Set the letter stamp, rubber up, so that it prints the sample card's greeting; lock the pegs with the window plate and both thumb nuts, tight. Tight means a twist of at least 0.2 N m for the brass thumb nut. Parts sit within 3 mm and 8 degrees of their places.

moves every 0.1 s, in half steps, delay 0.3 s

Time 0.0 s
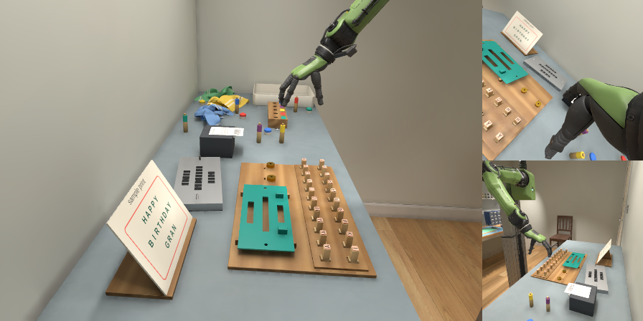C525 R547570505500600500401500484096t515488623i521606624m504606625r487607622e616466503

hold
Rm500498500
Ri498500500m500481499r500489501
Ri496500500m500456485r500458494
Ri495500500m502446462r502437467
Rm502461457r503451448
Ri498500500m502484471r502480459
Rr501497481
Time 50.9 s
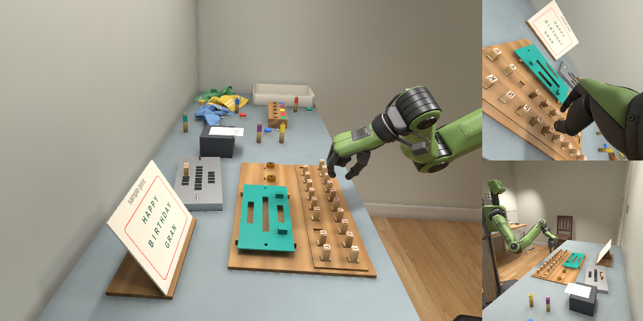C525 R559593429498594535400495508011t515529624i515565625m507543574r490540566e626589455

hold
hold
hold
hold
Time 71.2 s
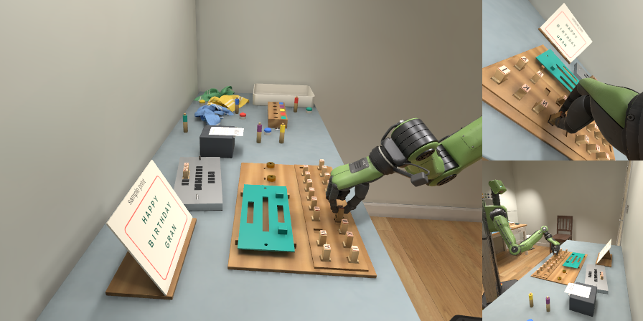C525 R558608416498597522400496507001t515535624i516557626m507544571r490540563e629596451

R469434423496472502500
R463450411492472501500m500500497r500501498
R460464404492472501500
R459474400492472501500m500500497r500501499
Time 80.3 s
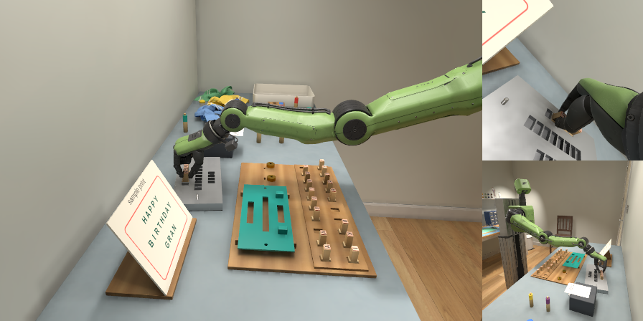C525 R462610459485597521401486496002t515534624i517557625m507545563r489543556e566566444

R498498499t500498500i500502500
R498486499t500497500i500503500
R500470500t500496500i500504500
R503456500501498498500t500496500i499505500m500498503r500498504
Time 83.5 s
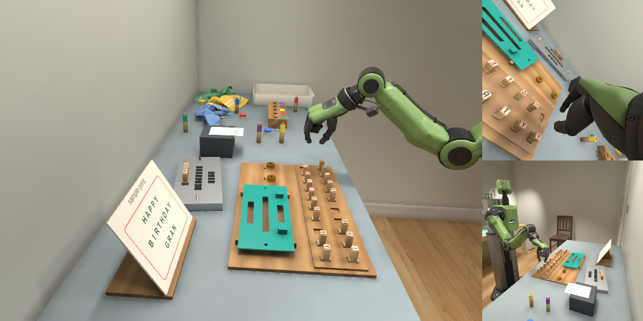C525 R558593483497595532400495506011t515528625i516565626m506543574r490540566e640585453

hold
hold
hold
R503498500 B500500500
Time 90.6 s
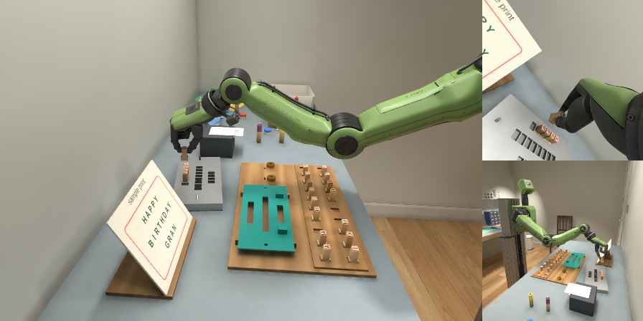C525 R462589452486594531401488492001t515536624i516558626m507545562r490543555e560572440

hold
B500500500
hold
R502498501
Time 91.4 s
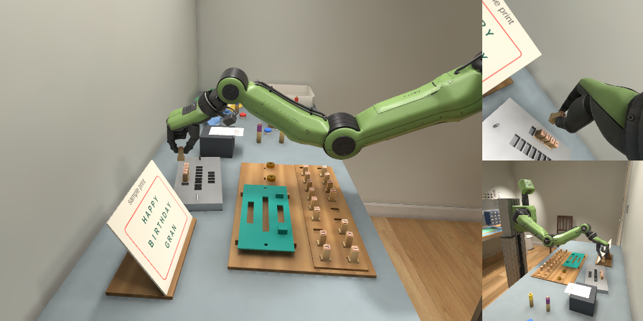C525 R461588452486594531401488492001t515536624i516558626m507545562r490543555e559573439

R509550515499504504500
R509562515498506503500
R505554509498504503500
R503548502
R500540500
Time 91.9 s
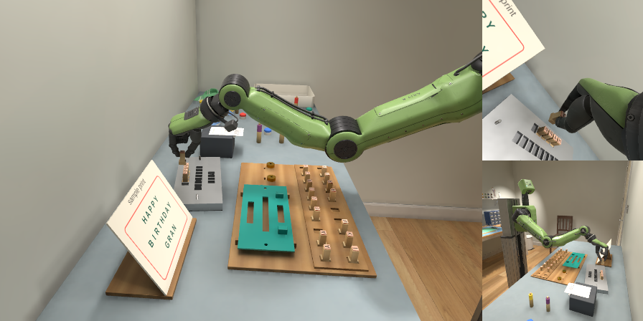C525 R462593453485594531401486493001t515536624i516558626m507545562r490543555e561576441

R500532500
R500522500
R501512498
hold
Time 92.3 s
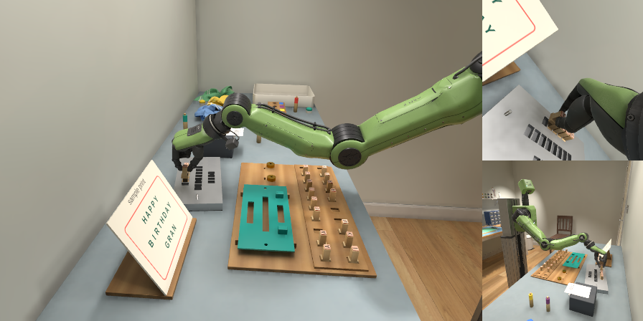C525 R463604454484594530401485495001t515536624i516558626m507545562r490543555e564580441

hold
R500500500
hold
hold
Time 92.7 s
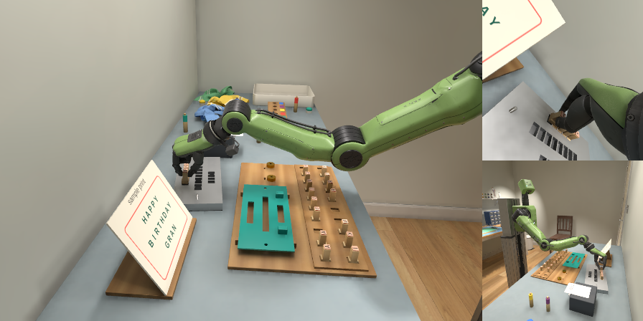C525 R463607454484594530401485495001t515536624i516558626m507545562r490543555e565581441

hold
R500502500t503513496
R500504500499500502500
R500506500
R500506500
R502504501
R503504500
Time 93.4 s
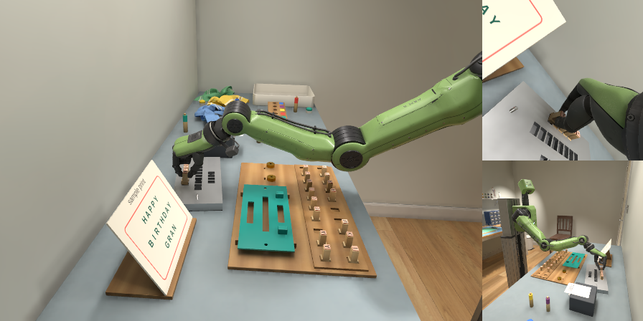C525 R463608454484594530401484495001t516535624i516558626m507545562r490543555e565581441

R501502498500500500500
R500506500
R497508500
R497510500
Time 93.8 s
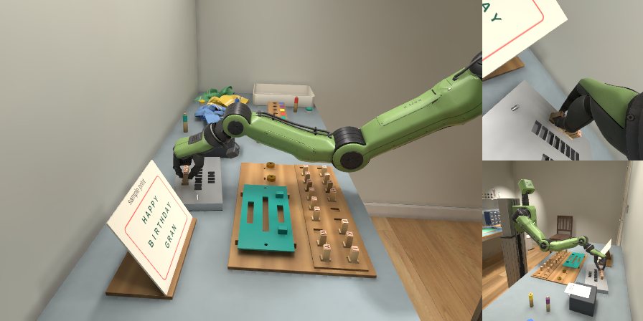C525 R463609455483594530401484495001t516535624i516558625m507545562r490543555e566582441

hold
hold
hold
Rt500507498i501493498
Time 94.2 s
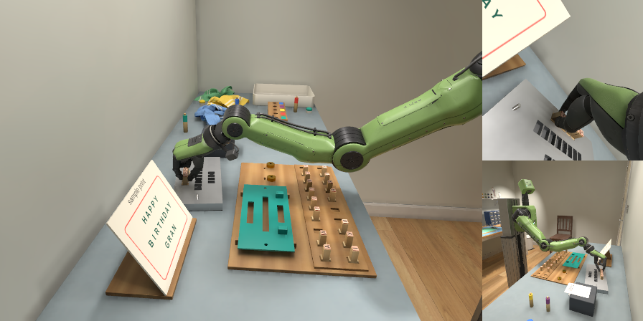C525 R463610455484594530401484495001t516535624i516558625m507545562r490543555e566582441

Rt500501500i500499500
Rt500498500i500501500
R498498499t501497500i500502500
R500484500t501496500i500503500
R502466501500502500500t500495500i499506500m500500502r500499503
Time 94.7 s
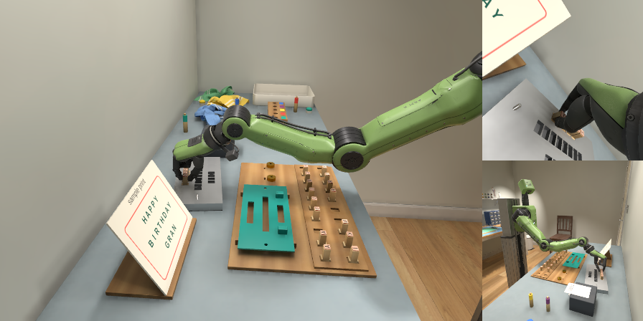C525 R463610455484594530401484495002t515534624i516559626m507545562r490543555e566582441

R506446505497506500500t499497500m500499507r500498506
R517436508494510498500m500499505r500497507
R544440521492518497500m500499507r500499506
R572452535492526497500m500500505r500500504
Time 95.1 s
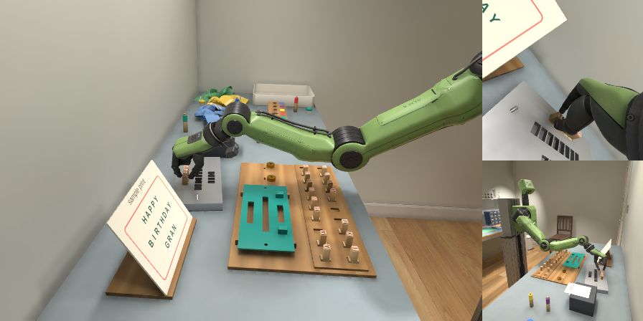C525 R462607455484594530401484496009t516530625i516562626m507545563r490543556e565581441

R590472547494530495500m500500505r500500503
R596486549496530495500
R601496550496532495500
R601500550499532494500
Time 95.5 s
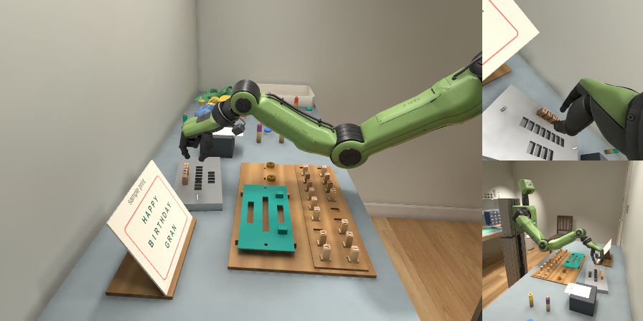C525 R471595459488596527401485509011t515528625i515566626m507543571r490540564e567582446

R601500550502532494500
R599502549503532492500
R599502549505532491500
R595502548506532492500
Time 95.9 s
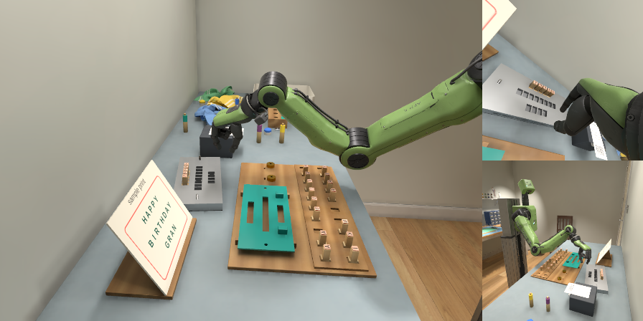C525 R492593469497596527406488531011t515528625i515566626m507543574r490540566e578588457

R585500543507530490500
R573500536507526490500
R546502523505516494500
hold
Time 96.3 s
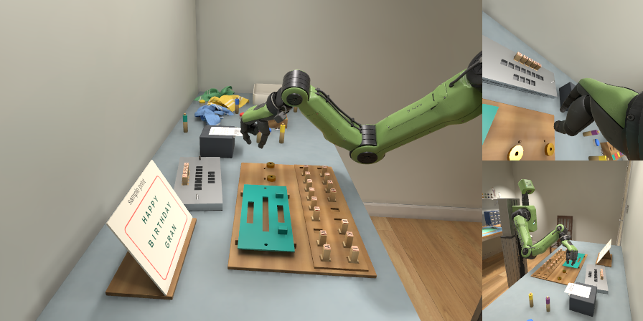C525 R513593478507595529415491551011t515528625i515566626m507543574r490540566e589589469

hold
R500500500500500497500
hold
hold
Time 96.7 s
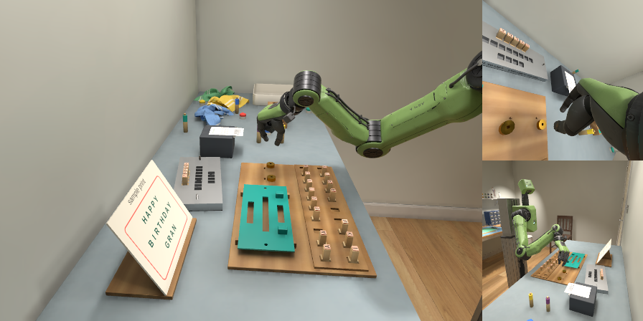C525 R523593483514594531421492561011t515528625i515566626m507543574r490540566e594588475

B499500501
B495500507
R500498500 B487500519
B477499534
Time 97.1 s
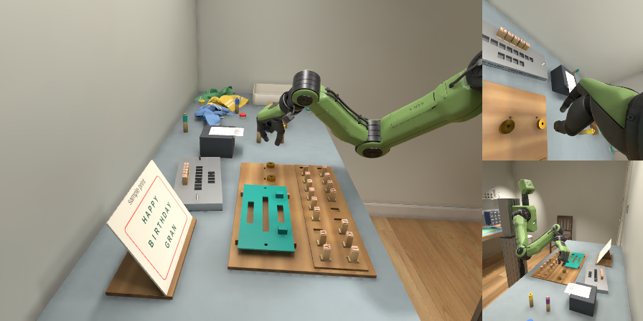C525 R523593483515594531421493561011t515528625i515566626m507543574r490540566e594588475

B468499547
B460498557
R501498498 B453497567
B449496574
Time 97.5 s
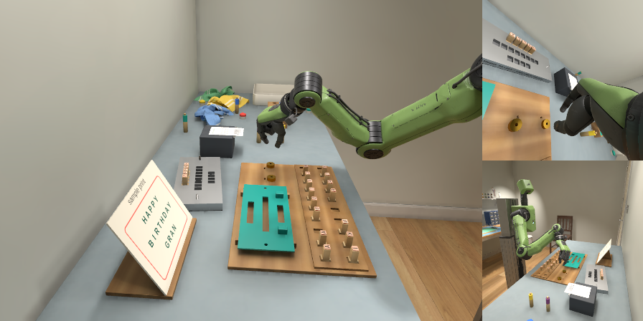C525 R523593477514594532418493557011t515528625i515566626m507543574r490540566e594588472

B446496576
R500500500 B445496576
B447496574
B451497570
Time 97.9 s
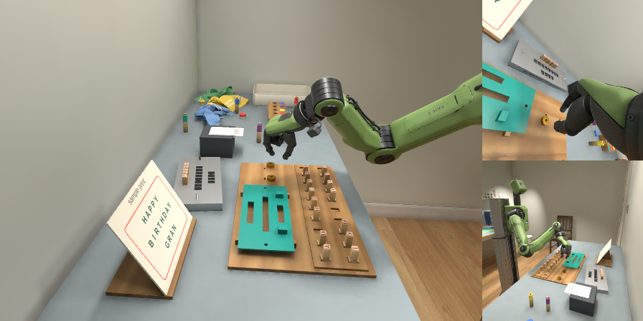C525 R526593455508594533409493540011t515528625i515566626m507543574r490540566e597588463

B455497563
B461498554
B469498543
B479499529
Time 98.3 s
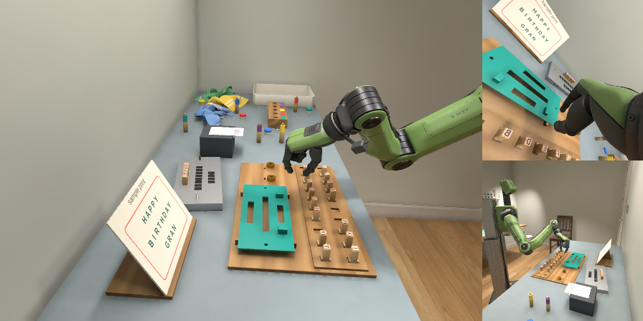C525 R536593430500594534402493519011t515528625i515566626m507543574r490540566e603588454

B489499516
R497502500
hold
hold
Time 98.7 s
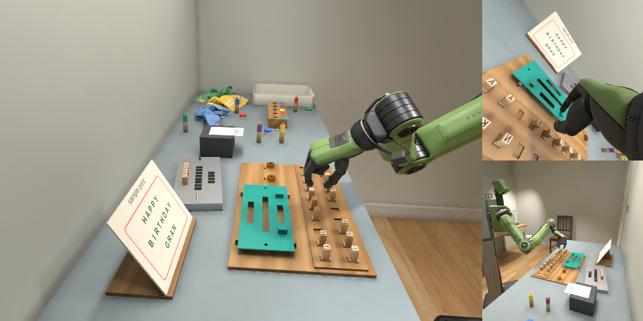C525 R544593416495594534400493506011t515528625i515566626m507543574r490540566e607588449

hold
hold
hold
hold
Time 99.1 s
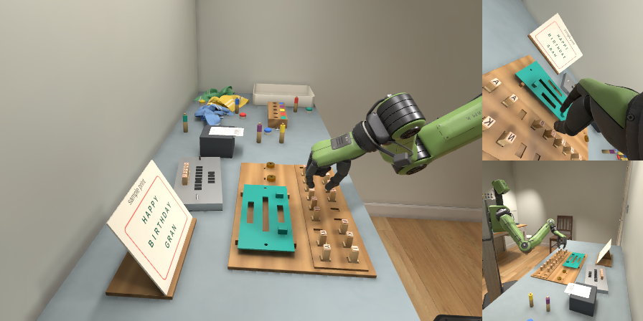C525 R544593416495594534400493505011t515528625i515566626m507543574r490540566e608588449

hold
hold
R500524503t500499500i500501500
R500550507500502497500
R501558508
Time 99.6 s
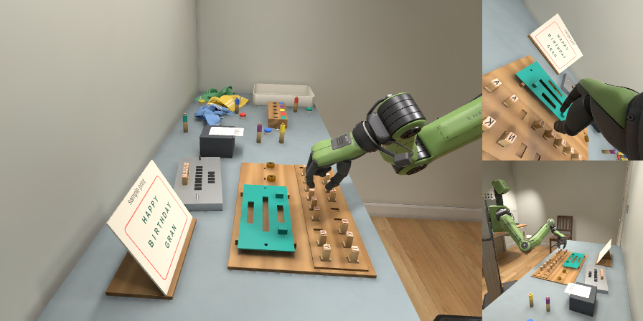C525 R544593416495594534400493505011t515528625i515566626m507543574r490540566e607588449

R501552506498502496500
R500544503
R499538502498502499500
R500530500497500500500
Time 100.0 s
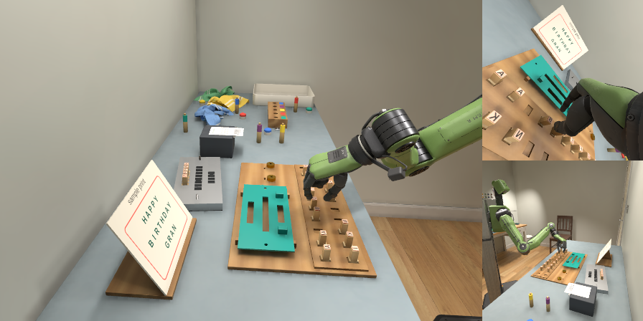C525 R544602417497594534400495506013t515527625i515567626m507543574r490540566e610590451

R501522498497500500500
R501512498
hold
hold
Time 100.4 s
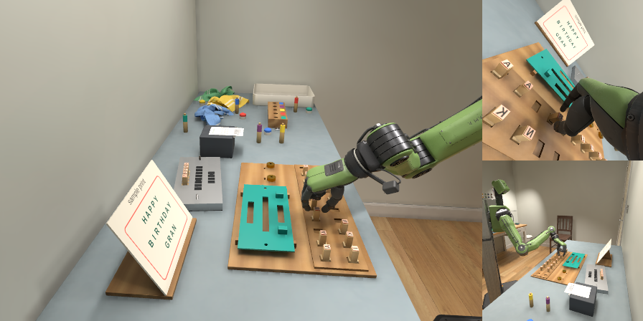C525 R544610417498594533400496507013t515527625i515567626m507543574r490540566e613592452

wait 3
R500500500
hold
hold
Rt500506500i501493500
hold
Rt500506500i501493500
Rt500505500i500493500
Rt500505500i500493500
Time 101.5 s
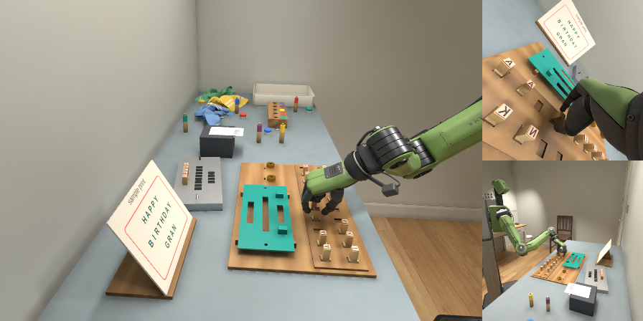C525 R544611417498595532400496507011t515529625i515565626m507543574r490540566e614593453

Rt500504499i500495498
Rt501509496i502490495m500500498r500500498
Rt502515494i503486493m500500497r500500497
R500492500t502516494m500500497r500500497
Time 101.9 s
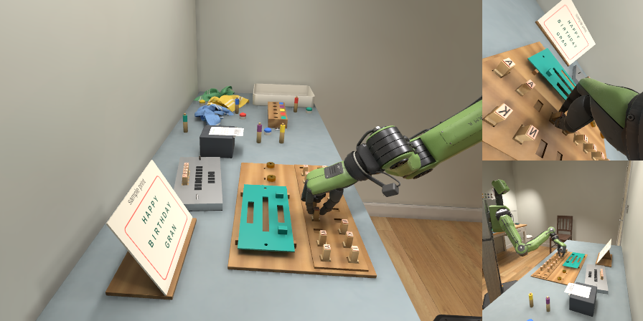C525 R544611417498595532400496507002t515534625i515558627m507543574r490540566e614593453

R501476498500498503500t501515495m500500497r500500497
R501458498502496507500i502486495m500500497r500500497
R501446498502496507500m500500497r500500497
R500434500503496510500
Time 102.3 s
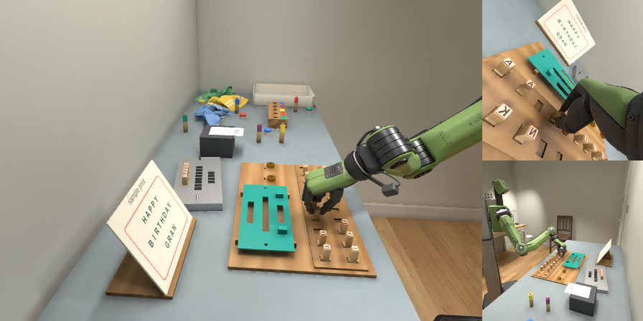C525 R544610417498595532400496507001t515535624i517557625m507544571r490540563e614593453

R503422500504496511500t502514496m500500497r500501497
R503416500504496511500
R503416500504496511500m500500497r500501498
R487434490502494507500
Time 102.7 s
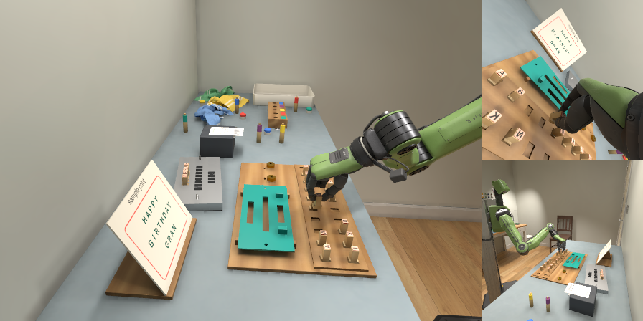C525 R544600417492594534401490505001t515535624i517558625m507544568r490540559e611590453

R461466472498490499500m500501498r500501499
R442492458496486492500
R436502448496484492500
R442500445495482494500
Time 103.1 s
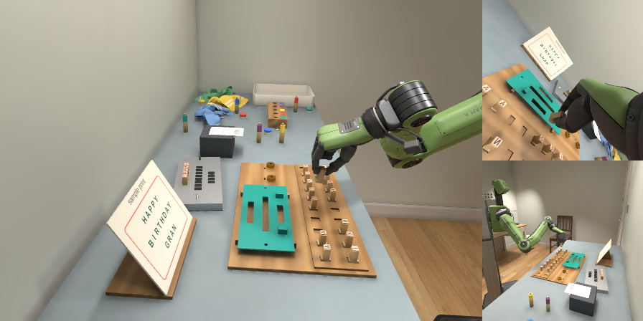C525 R543583416484592535401483500001t515535624i517558626m507544564r490541557e606585452

R444500442496480495500
R448500437496478495500
R451500432495478496500
R454500429497478498500
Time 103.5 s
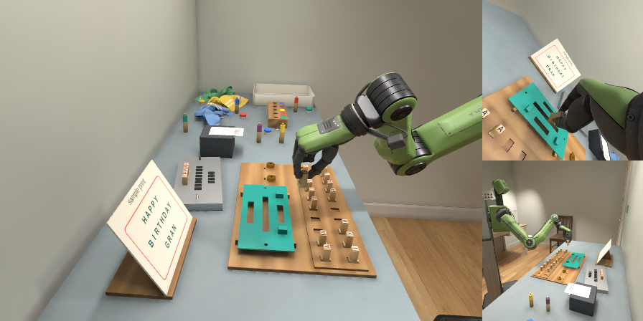C525 R531582406486594531401489490001t515535624i517558626m507545563r490542556e601583438

R457500424497476498500
R463500421496476499500
R468500414497474500500
R470502411499474502500t503514496r500501499
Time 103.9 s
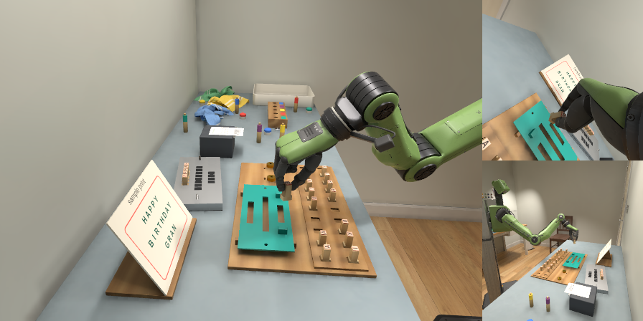C525 R520582393485595526404492475001t515535624i517558626m507545563r490542556e598579424

R475502408499474502500
R482500405498472503500
R487500399499472504500
R493502398499472504500
